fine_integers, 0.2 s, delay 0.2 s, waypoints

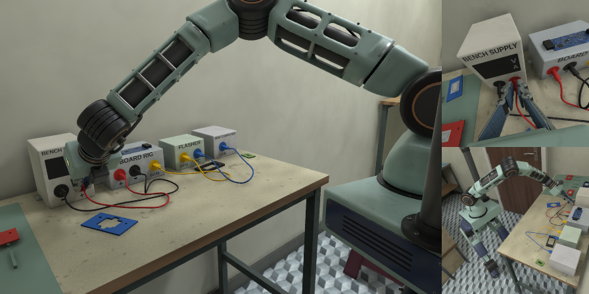R 493 552 57, 75 20 -63, 27 -96 1, 11. Camera -280 525 340, 88 -39 -28, -42 -91 -4
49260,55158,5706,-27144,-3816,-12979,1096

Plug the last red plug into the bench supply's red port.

50681,55426,6065,-27008,-3742,-13171,21
